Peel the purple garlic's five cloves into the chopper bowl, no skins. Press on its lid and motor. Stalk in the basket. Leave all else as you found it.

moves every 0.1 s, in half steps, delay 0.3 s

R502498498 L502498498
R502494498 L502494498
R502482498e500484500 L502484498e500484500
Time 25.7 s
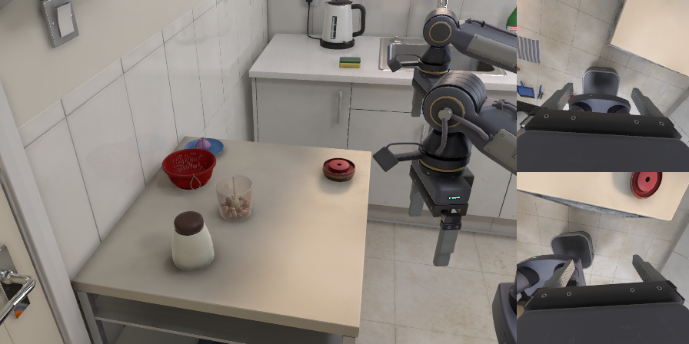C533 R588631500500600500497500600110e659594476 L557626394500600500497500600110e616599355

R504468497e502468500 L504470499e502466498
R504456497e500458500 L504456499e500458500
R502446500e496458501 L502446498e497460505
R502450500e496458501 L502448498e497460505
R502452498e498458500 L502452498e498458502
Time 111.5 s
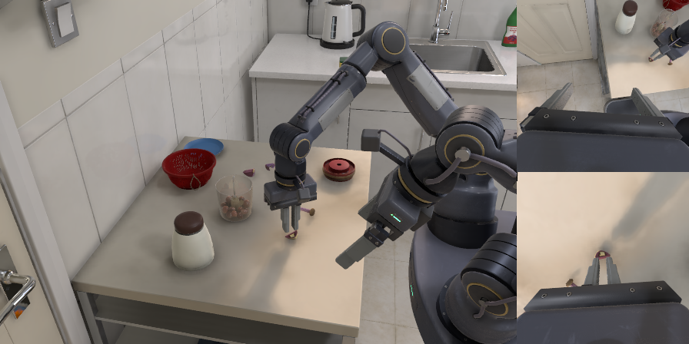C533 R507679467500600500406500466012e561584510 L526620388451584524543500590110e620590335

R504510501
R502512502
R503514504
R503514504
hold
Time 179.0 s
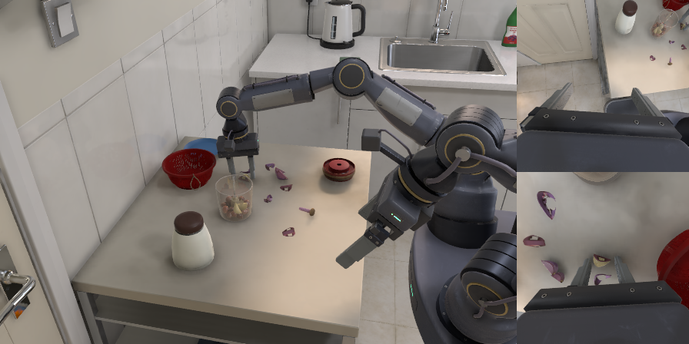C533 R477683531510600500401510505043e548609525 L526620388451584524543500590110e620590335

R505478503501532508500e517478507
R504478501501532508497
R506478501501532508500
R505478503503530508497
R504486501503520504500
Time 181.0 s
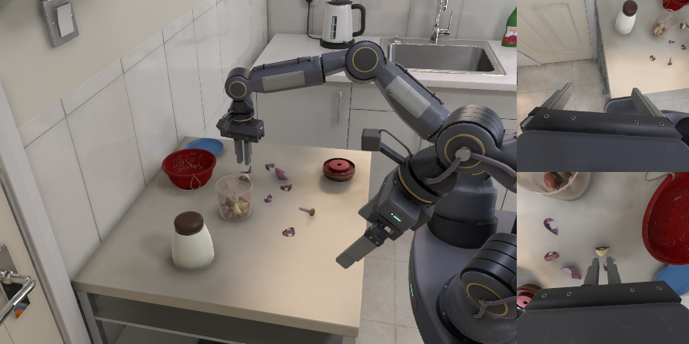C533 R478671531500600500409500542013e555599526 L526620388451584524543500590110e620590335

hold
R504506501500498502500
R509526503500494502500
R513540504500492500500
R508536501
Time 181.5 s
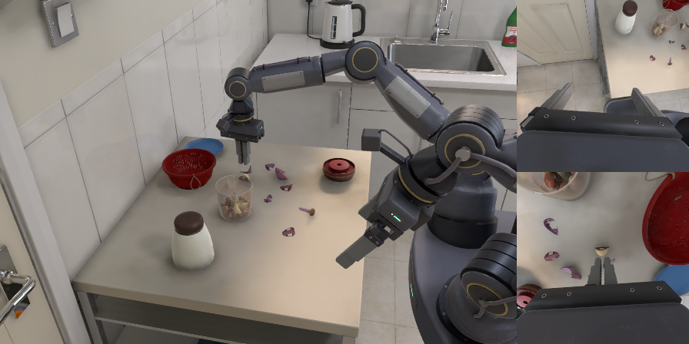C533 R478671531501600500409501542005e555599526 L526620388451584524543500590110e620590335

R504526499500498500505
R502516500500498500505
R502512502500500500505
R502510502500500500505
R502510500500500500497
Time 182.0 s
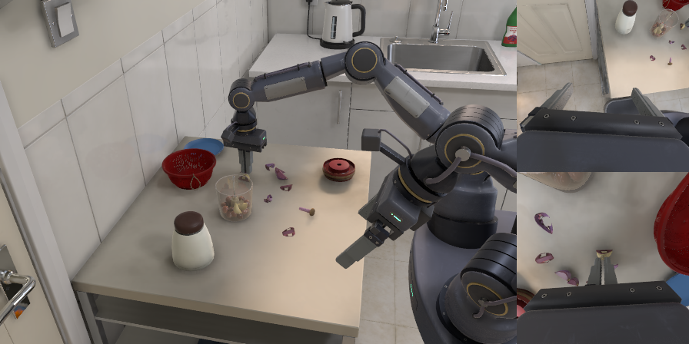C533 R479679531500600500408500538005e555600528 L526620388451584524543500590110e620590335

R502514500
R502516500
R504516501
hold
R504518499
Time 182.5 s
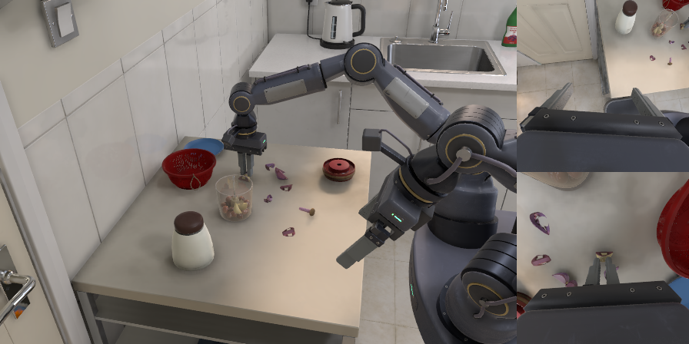C533 R479681531500600500407500538010e555601528 L526619388451584524543500590110e620590335

hold
hold
R504522501500500498507
R504528501
hold
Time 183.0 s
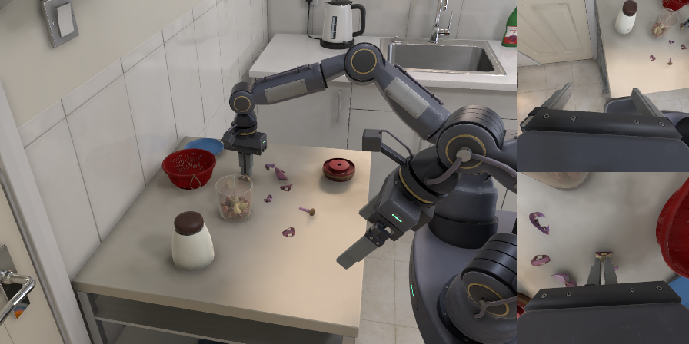C533 R479681531499600500408499538006e555601529 L526620388451584524543500590110e620590335

hold
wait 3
R502528502
R498526502
R496518503
R496510503
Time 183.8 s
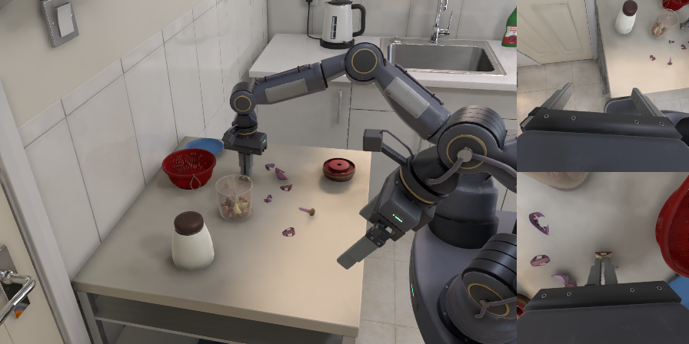C533 R479681531498600499408499538006e555601529 L526620388451584524543500590110e620590335

R498498502
R500484500502500500540
R497466494500500500540
R494456491500500500540
R499470494500500500540
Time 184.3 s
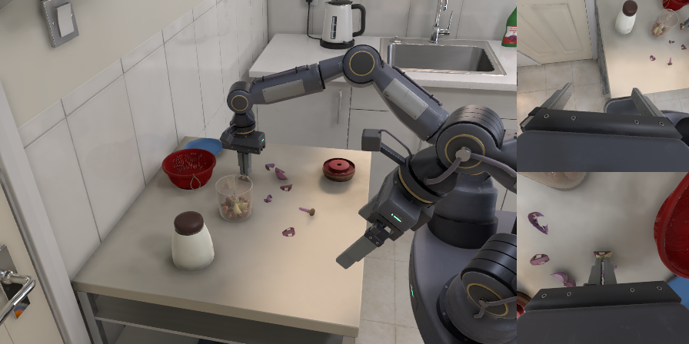C533 R478680532500600500407501538003e554602528 L526620388451584524543500590110e620590335

R502490498500500500540
hold
hold
hold
hold
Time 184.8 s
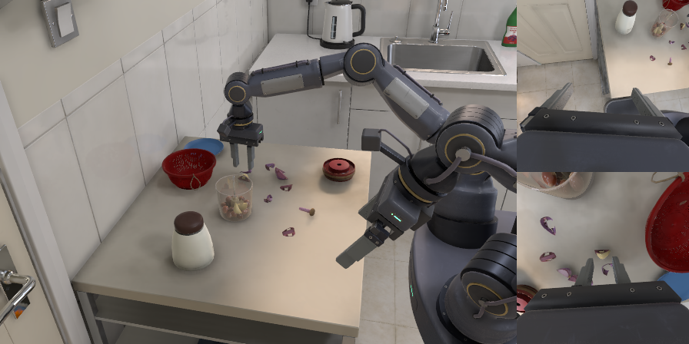C533 R477674531501600500407501538041e554600527 L526619388451584524543500590110e620590335

hold
hold
R500504502500486498500
R500510502499474494500
R500514502499470492500
R500516502496468490500
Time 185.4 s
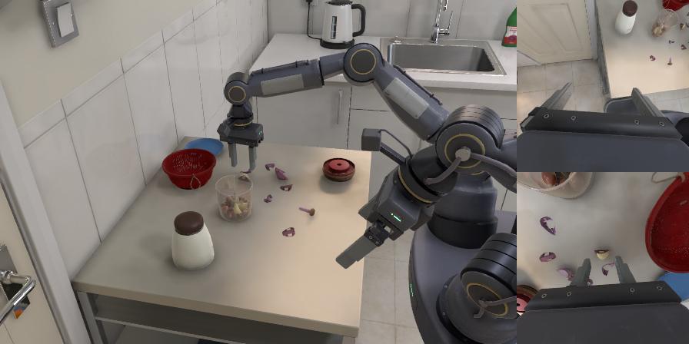C533 R477674531501600500407501537045e554601527 L526619388451584524543500590110e620590335

R500516502498470490500
R500518502499476494500
R500526500500486498500
R502532502
R502522500
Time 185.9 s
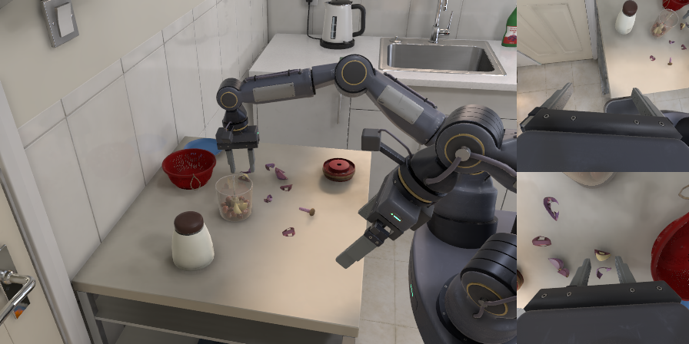C533 R477678531509600499401509509045e549607526 L526619388451584524543500590110e620590335

R502506500500500500500
hold
R502498502500500500497
R502498502500500500496
hold
R502498500500500500497
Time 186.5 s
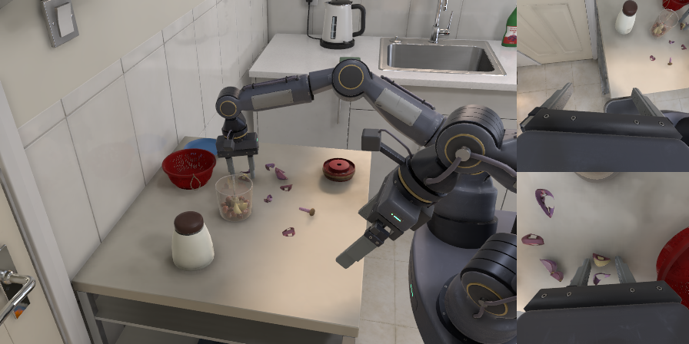C533 R477683531510600499401510505045e548610526 L526619388451584524543500590110e620590335

hold
R502500500500500500497
hold
R502498500500500500497
hold
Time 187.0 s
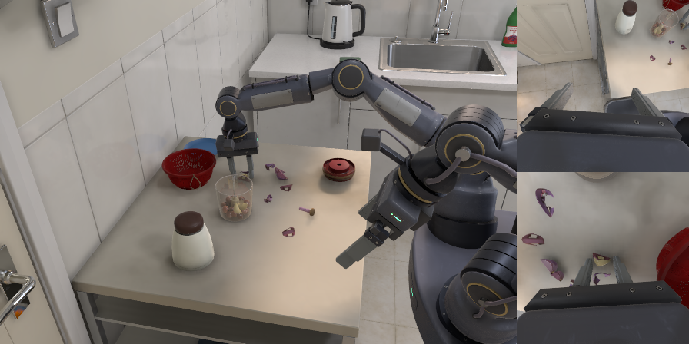C533 R477683531510600499401510505038e548610526 L526619388451584524543500590110e620590335

R502498500500500500497
hold
hold
hold
hold
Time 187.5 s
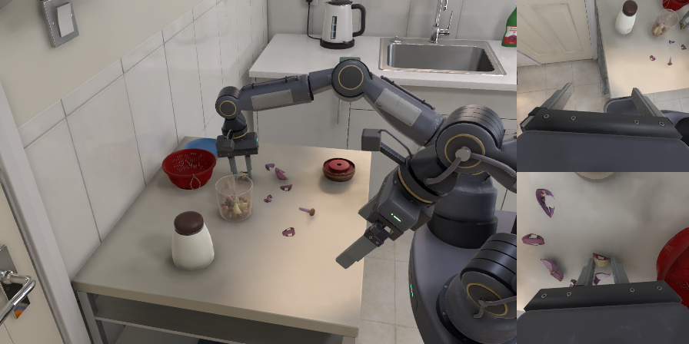C533 R477683531510599499401510505031e548610526 L526620388451584524543500590110e620590335

R502500500500500502496
R502500500500500502509
hold
hold
hold
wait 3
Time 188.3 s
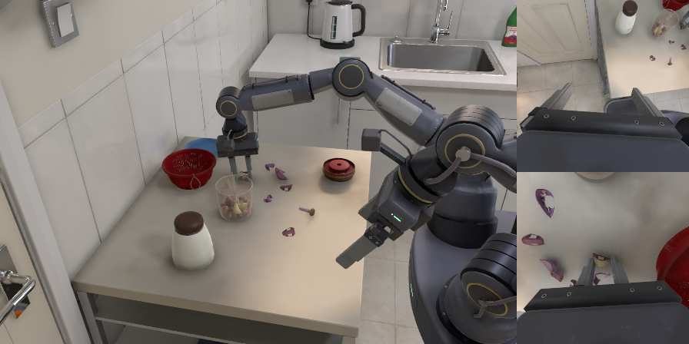C533 R477683531510600500401510505030e548610526 L526620388451584524543500590110e620590335

R500490500
R500480500
R502470500
R502466500
R502476500
R502490500
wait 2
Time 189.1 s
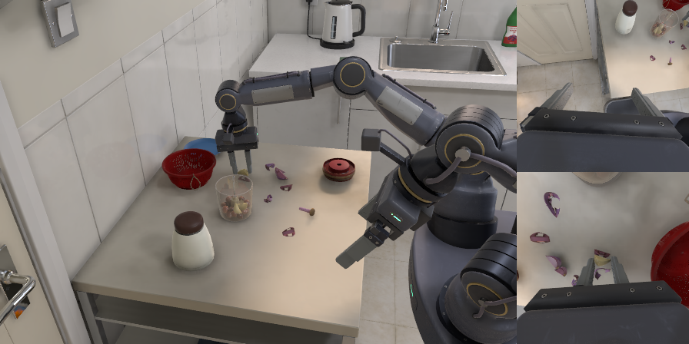C533 R476678531509600500401509505030e548608525 L526619388451584524543500590110e620590335

hold
R502458500499500506500
R501422496500504514500
R499426482502518514500
R495450472502534510500
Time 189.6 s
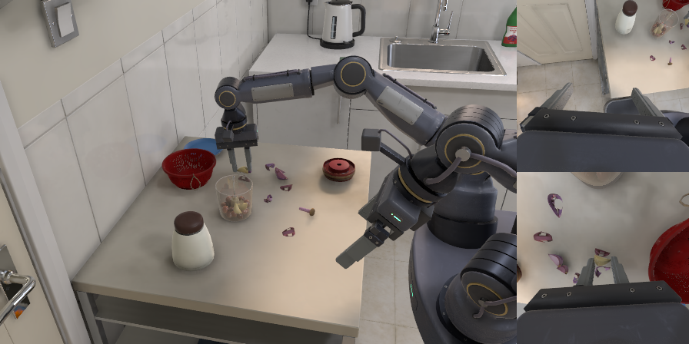C533 R476676531509600500401509505030e548608525 L526620388451584524543500590110e620590335

R493472471501548504500
R495482472500558500500
R495488470500564500500
R495490470500564500500
R495490468500564500500
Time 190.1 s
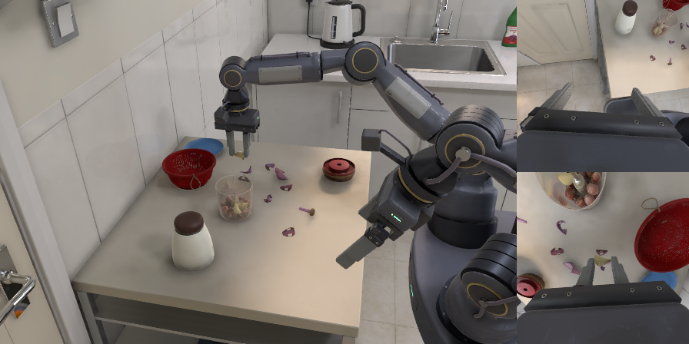C533 R475661525500600500406500534030e553599523 L526620388451584524543500590110e620590335

R494490465500566500500
R494492467500564500500
R494492465500564500500
R494492465500564500500
R494492465500564500500
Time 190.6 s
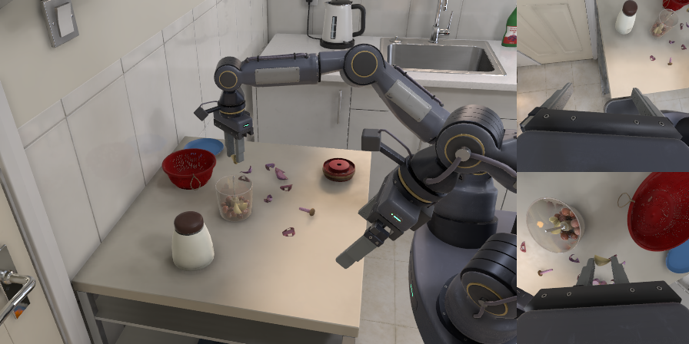C533 R473659517500600500443500582030e551597516 L526620388451584524543500590110e620590335

R494490465500564502500
R494490465500566502500
R494492467500564500500
R493496463498560500500
R494510456500538500500
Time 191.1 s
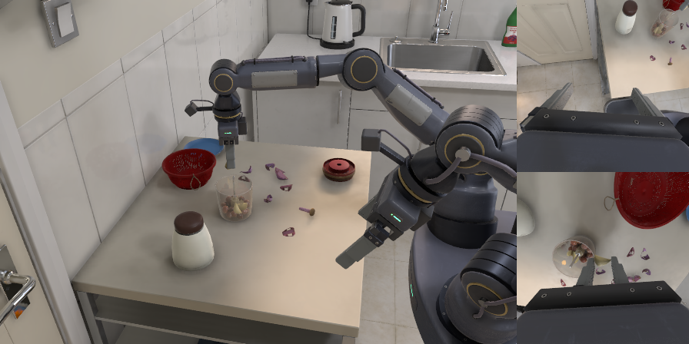C533 R471657507500600500500500600030e549597509 L526620388451584524543500590110e620590335

R496522454500514500500
R501518469
R502506487
hold
hold
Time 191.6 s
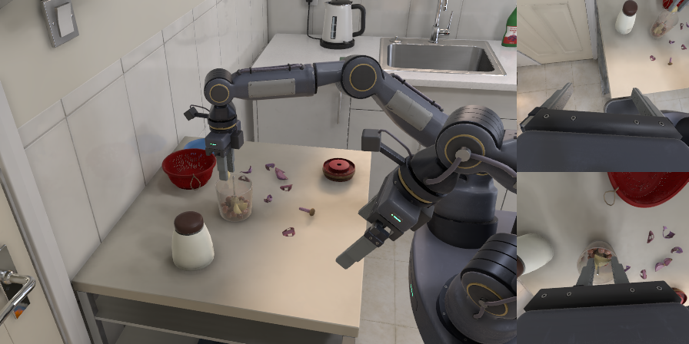C533 R469659495501600500535500594030e547598502 L526620388451584524543500590110e620590335

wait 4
R503498504
hold
hold
hold
R502498500500502500512
hold
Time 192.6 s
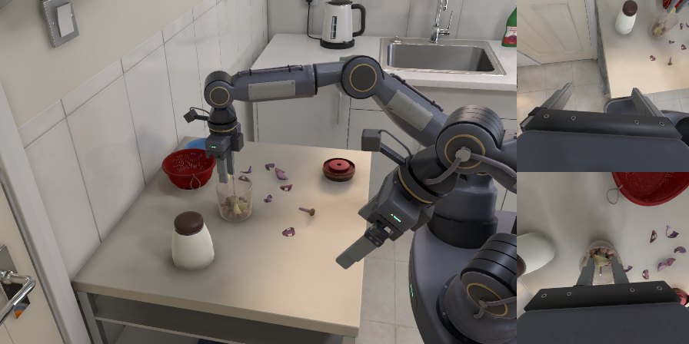C533 R469659495500600500535500594030e547598501 L526620388451584524543500590110e620590335

hold
R502500502
hold
hold
hold
hold
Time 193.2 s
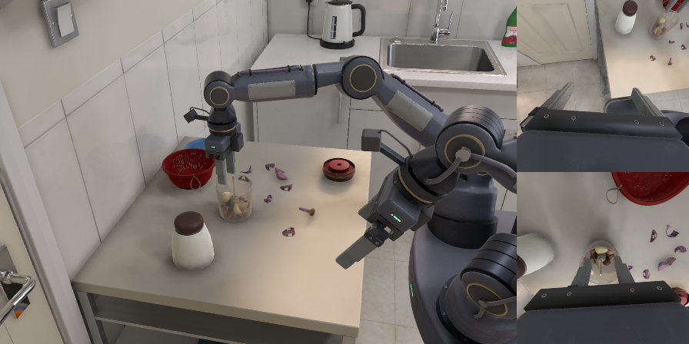C533 R469660495500600500535500593042e547598501 L526620388451584524543500590110e620590335

R504470510500506500469
R508448523500518500500
R525468540500538502500
R542504556500554500500
R553520562500562500500
R554524564500564500500e545462539
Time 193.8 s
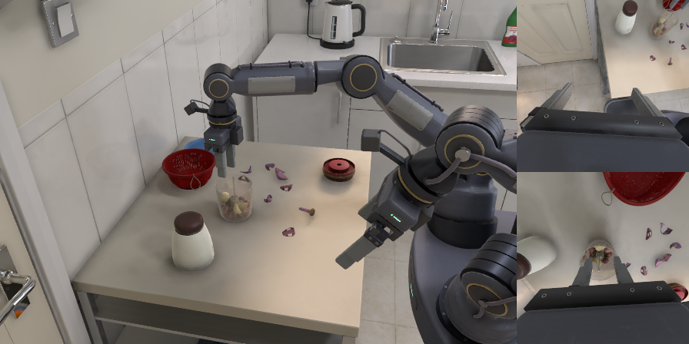C533 R469654497500600500541500591033e547597501 L526620388451584524543500590110e620590335

R553522562500566500500
R554522564500566500500
R553522560500564500500
R553522562500564500500
R553522562500564500500
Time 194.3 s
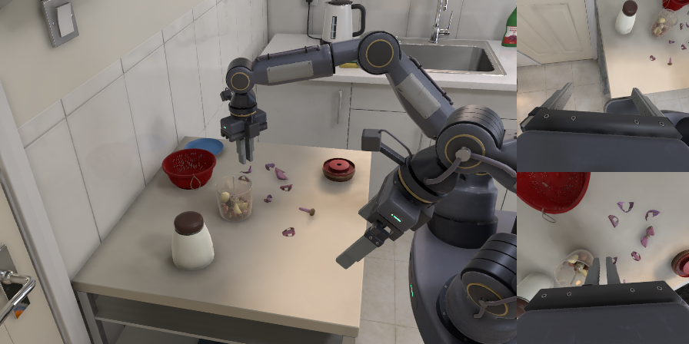C533 R482658513500600500584500554011e559586511 L526620388451584524543500590110e620590335

R553522562500564500500
R551522560500562500500
R548520557500558500500
R530510533500536500500
R512502512500514500500
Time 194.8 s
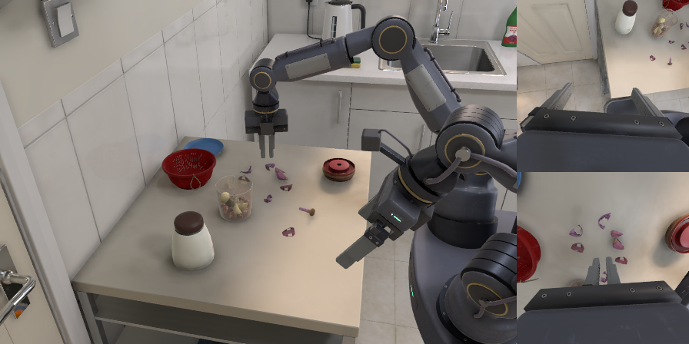C533 R496665530500600500600500497011e568580515 L526620388451584524543500590110e620590335

R504500501
hold
R502498502
hold
R502502500
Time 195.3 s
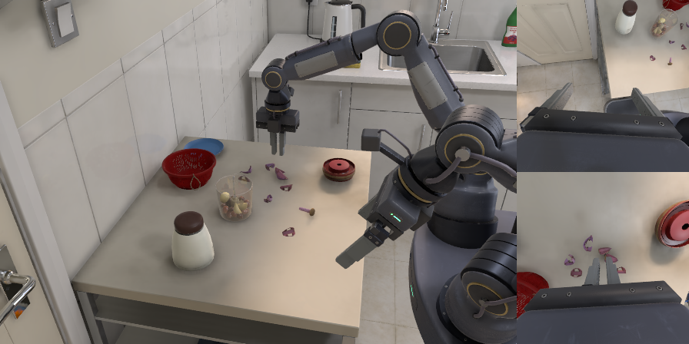C533 R502668538500600500595500468011e571579517 L526620388451584524543500590110e620590335

R506524501500502500500
R511546504
R511550504500502500500
R508542501
R500530502
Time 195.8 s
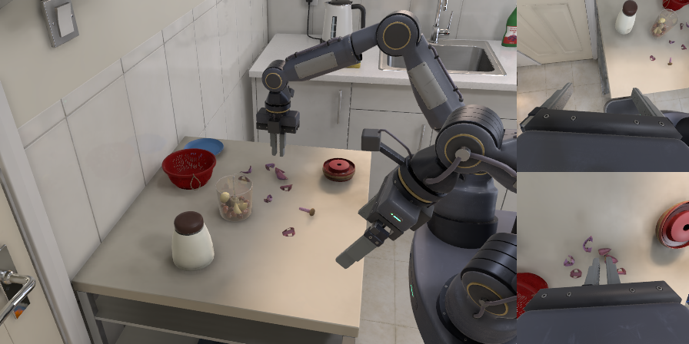C533 R502670538500600500595500468011e571579517 L526620388451584524543500590110e620590335

R494520503
R494512503
R500510500
R502512500
R502516500
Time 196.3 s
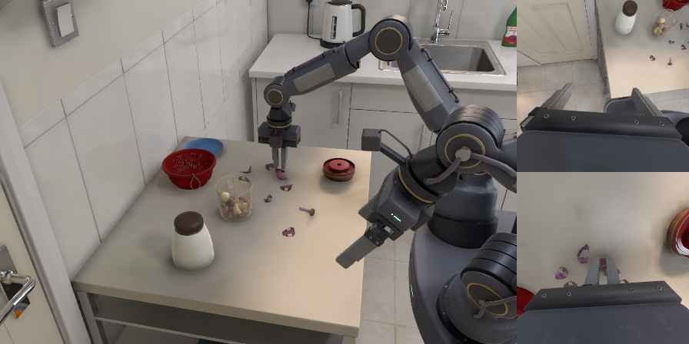C533 R503680539500600500594500467011e567582518 L526619388451584524543500590110e620590335

R502520500
R502524500
hold
hold
hold
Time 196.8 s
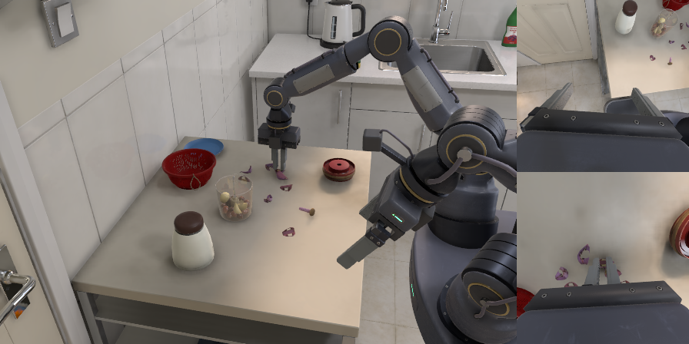C533 R503681539500600500594500467011e567583519 L526619388451584524543500590110e620590335

R500526500
R498526502
hold
R498524502
R498512502
R500500502
R504498510
